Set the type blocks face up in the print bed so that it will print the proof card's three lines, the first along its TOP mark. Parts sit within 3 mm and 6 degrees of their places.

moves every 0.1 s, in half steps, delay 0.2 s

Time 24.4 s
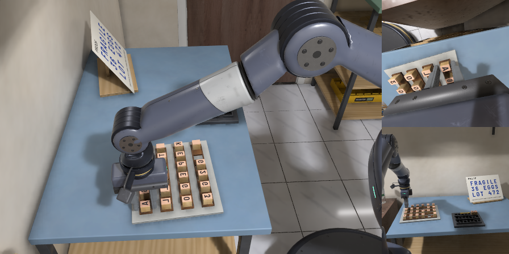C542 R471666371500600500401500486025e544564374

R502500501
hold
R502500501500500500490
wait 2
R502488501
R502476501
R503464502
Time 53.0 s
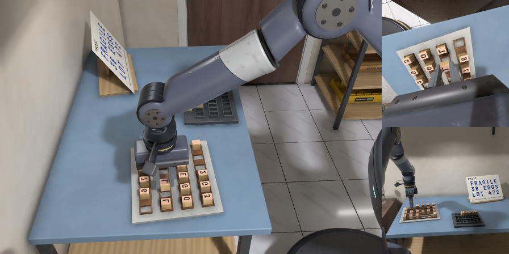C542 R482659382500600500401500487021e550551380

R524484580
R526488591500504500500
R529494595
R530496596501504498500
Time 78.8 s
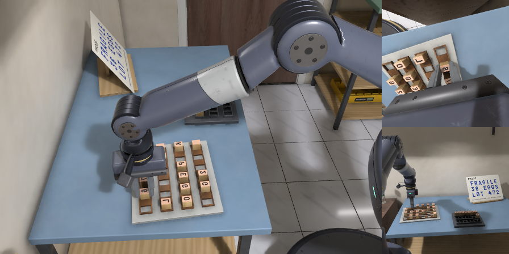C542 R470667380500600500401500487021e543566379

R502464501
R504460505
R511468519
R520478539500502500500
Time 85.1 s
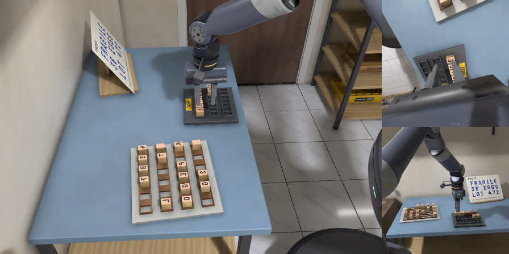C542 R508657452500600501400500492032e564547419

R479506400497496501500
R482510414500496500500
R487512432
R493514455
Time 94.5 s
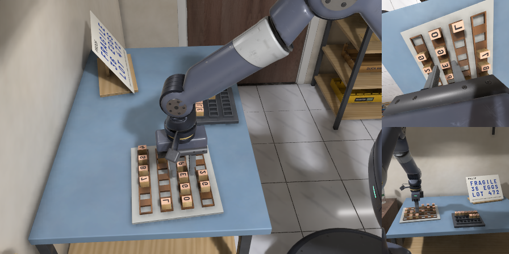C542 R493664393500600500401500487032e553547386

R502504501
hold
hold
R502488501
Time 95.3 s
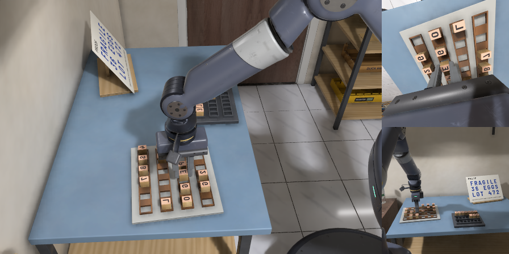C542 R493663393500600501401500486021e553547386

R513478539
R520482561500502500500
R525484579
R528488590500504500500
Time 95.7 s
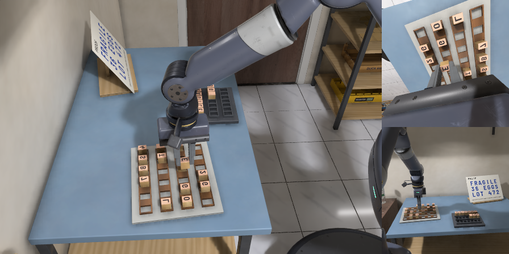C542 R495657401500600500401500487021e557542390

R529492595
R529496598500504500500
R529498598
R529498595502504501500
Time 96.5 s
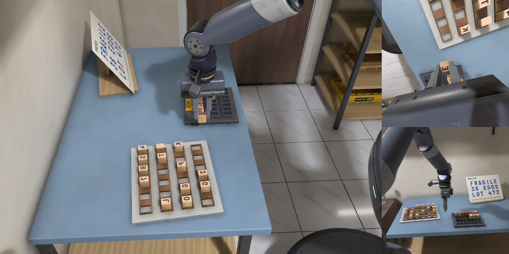C542 R506655439500600500400500492021e563542409

R528502592502504501500
R525504583
R521508564501502498500
R513508542
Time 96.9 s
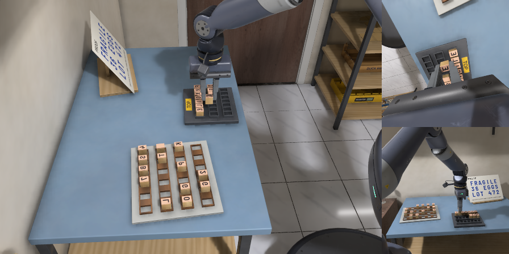C542 R512656462500600500400500495021e567547423

R510506525
R505502510
hold
hold
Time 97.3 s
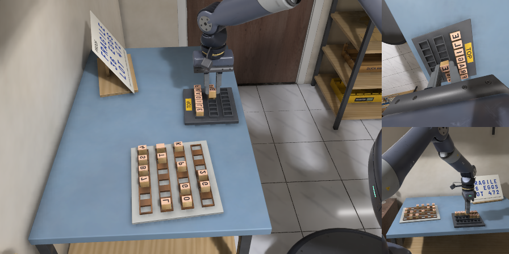C542 R514657469501600500400501496021e568549426

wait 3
R502508501499502502500
R502518501
R502520501
R501518498
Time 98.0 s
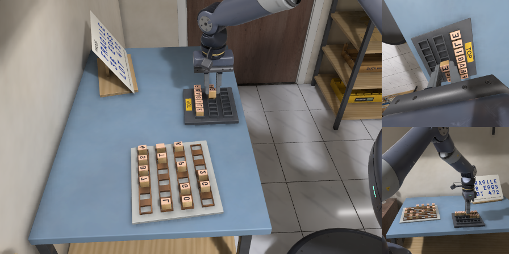C542 R514659469500600500400500496021e567551427

R501516498
R503512499
R503510499
R503510499
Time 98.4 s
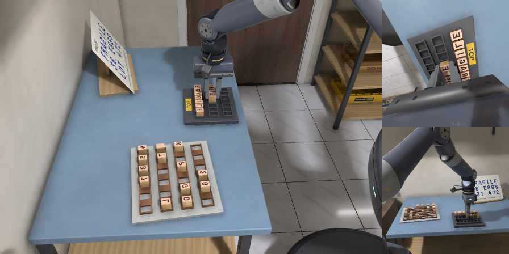C542 R514663469500600500400500496021e566552428

R502506501
hold
hold
R500500500500500500510
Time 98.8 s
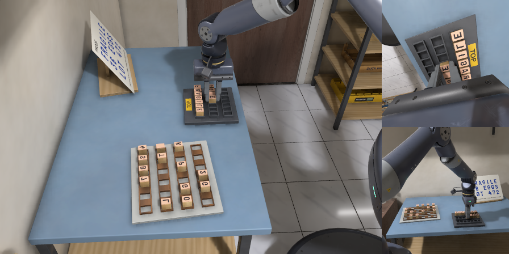C542 R514665469500600500400500496021e566554428

hold
hold
hold
R503488499
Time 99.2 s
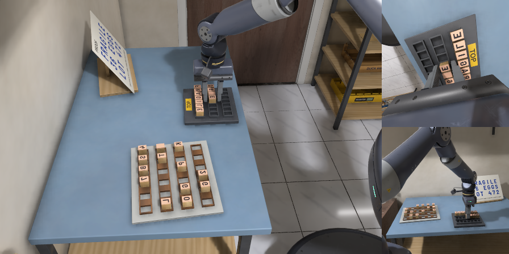C542 R514665469500600499400500496031e566554428

R503472499
R500468488
R499476468
R496482445500498500500
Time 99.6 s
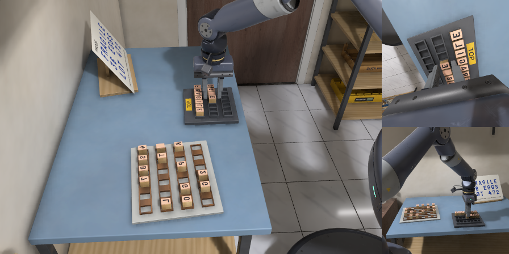C542 R514661469500600500400500496031e567552428

R494484422
R493486405500498500500
R493490397500496500500
R491494394500496500500
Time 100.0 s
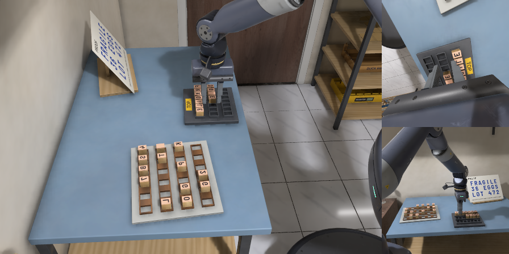C542 R512658452500600500400500495031e566544418

R491498394500496500500
R492498395500496500500
R492498395
R491498394500496500500
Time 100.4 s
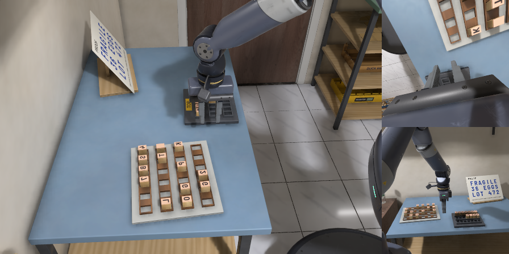C542 R510657432500600500400500492031e565540409

R491498396
R492500395498496499500
R492504395
R491508404499498502500
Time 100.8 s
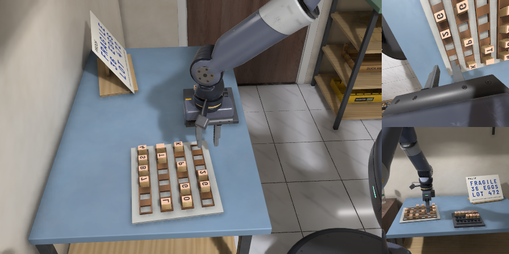C542 R508657406500600501401501489031e563536393

R494510422499496502500
R497514443
R498514463
R500510478
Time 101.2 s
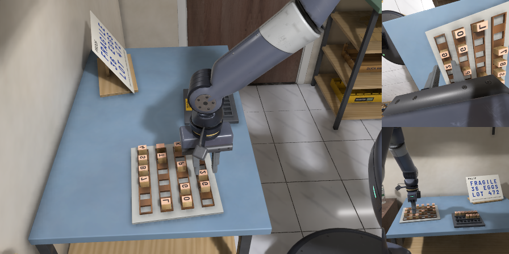C542 R506659389500600500401500487031e561537385

hold
hold
hold
hold
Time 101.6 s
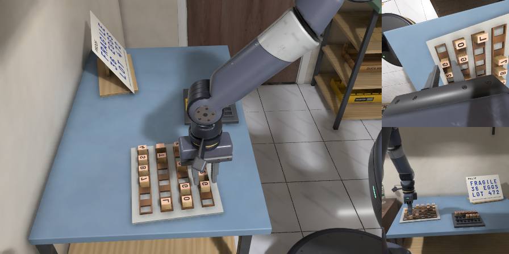C542 R505661385500600500401500487031e560538382

R502500501
hold
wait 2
R503510499
R504522501500498500500
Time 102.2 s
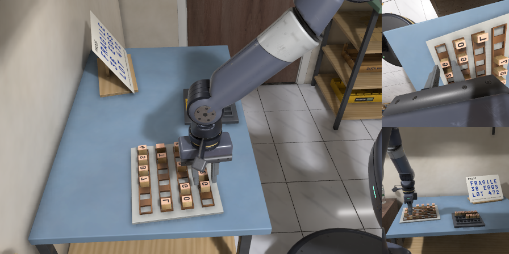C542 R505661385500600500401500487031e559538382

R504522501
R502516501500500500484
R502508501
R502504501
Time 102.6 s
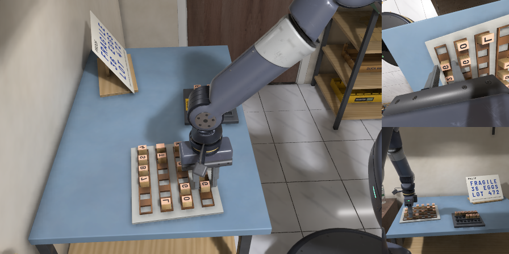C542 R506666385500600500401500487030e557541382

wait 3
R502500501500500500490
hold
hold
R502488501
R502476501
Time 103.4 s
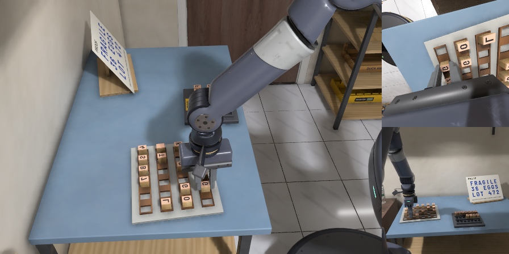C542 R506666385500600500401500487021e557541382

R503466499
R502462504
R504468519
R505476539
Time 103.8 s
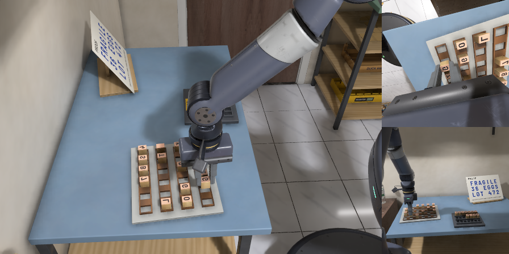C542 R506660385500600500401500487021e560537382

R509482563500502500500
R510484583500504500500
R513488594500504500500
R512494599
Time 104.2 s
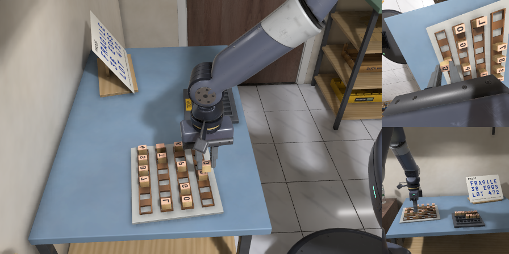C542 R507656398500600500401500488021e563535389

R513496601502504501500
R512498599
R512500599500504500500
R511500600500504500500
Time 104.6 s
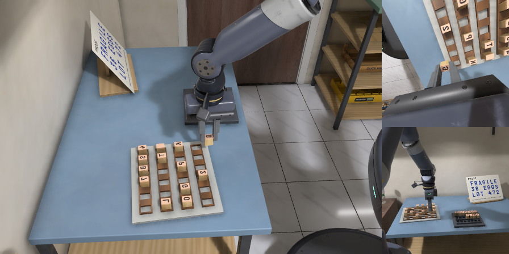C542 R510655420500600500400500490021e565536400

R512500599
R514498600502504501500
R514500600
R512502596500504500500
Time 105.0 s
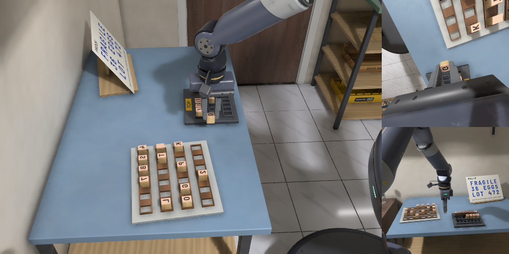C542 R512655439500600500400500493021e566539409

R511506581
R508506565
R507506545502502501500
R504506527
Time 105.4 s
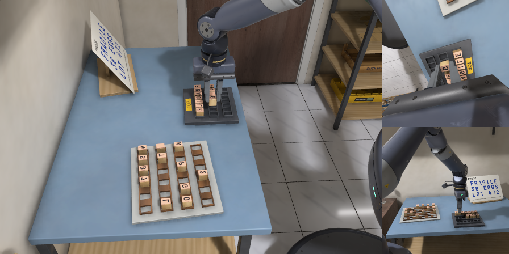C542 R514656460500600499400500495021e568545422

R502504511
hold
hold
hold
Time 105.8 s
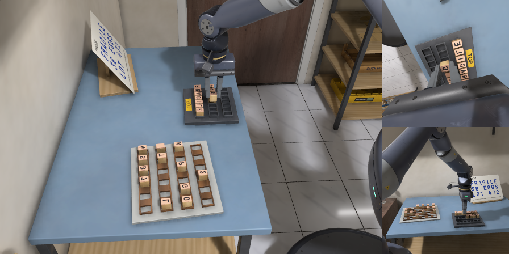C542 R514658464500600500400500496021e568547424

R503498499
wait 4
R501498498
hold
R501498498
R501498498
hold
hold
R502508501
R503518502
R503522502
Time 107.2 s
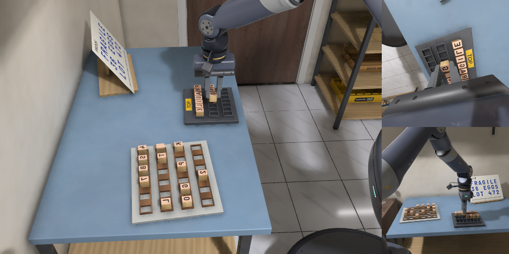C542 R514658464500600500400500496021e567547424

R503518499
R501514498
R501512498
R503512499
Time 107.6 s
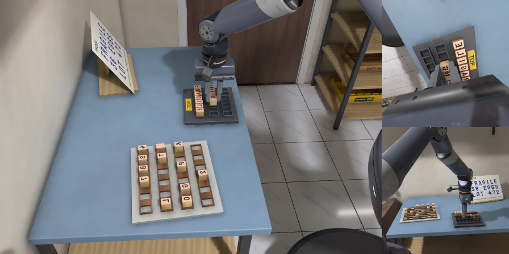C542 R514662464500600500400500496021e566550425

R503510499
hold
hold
R501500498500500500511
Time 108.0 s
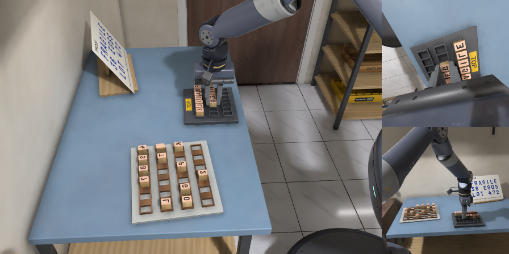C542 R515665464500600500400500496021e566551426

hold
hold
R502498501
R502496501
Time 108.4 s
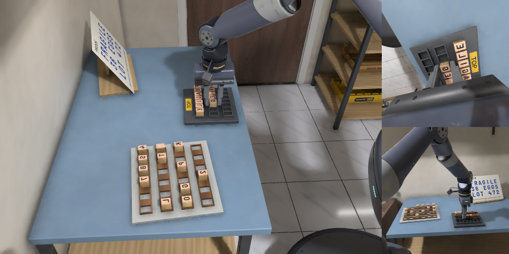C542 R514665464500600500400500496032e566551426

R503482499
R501468496
R497470479
R491480458500498500500
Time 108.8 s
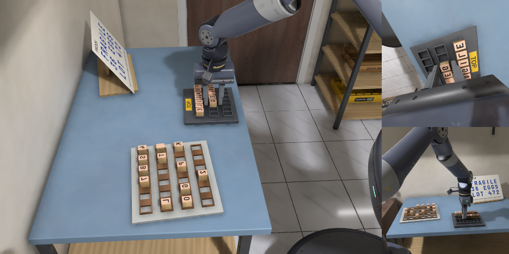C542 R514664464500600500400500496032e566550425

R485482435
R480484418500496500500
R476488405
R476494398500498500500
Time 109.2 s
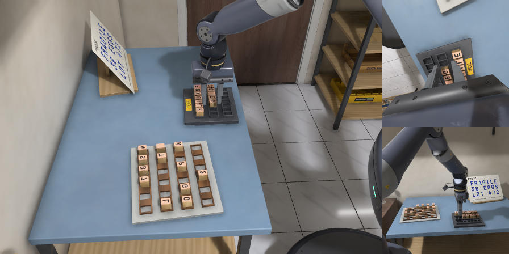C542 R512658453500600500400500495032e565544417

R476496398500496500500
R476498398
R476498398500496500500
R477498399
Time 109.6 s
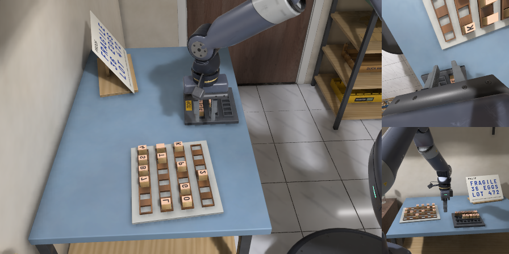C542 R506657434500600501400500492032e563541408

R476498398498498499500
R476498398498496499500
R476502398499496502500
R478506402499496502500
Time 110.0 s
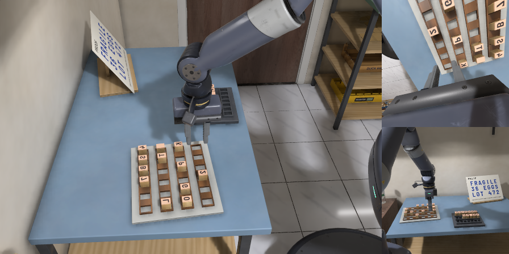C542 R500657409500600500401501490032e559541393

R481510416
R484512432
R491514456500498500500
R495514475
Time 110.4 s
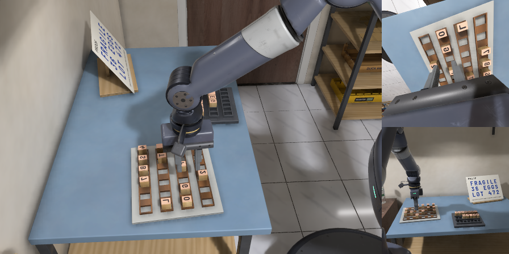C542 R495659389500600500401500488032e556543383

R498508489
hold
hold
hold
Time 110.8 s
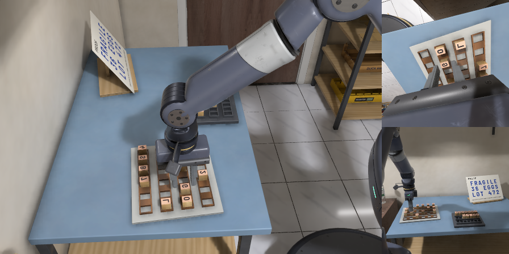C542 R493661383500600501401500487032e554545381

hold
hold
hold
R503498502
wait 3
R503508502
R504520501
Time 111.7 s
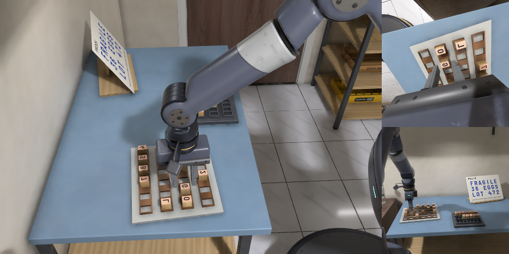C542 R493662384500600500401500487032e554545381

R504524501
R503518499499500502483
R502508501
R502502501500500500500
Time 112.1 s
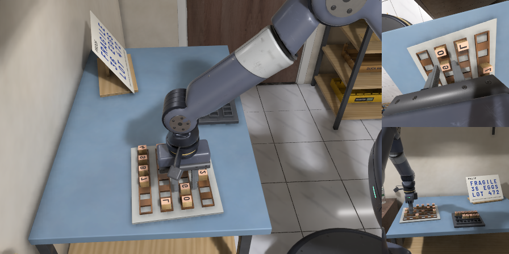C542 R494666383500600500401500487031e553547381

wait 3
R502500501500500500490
hold
hold
R502488501
R502476501
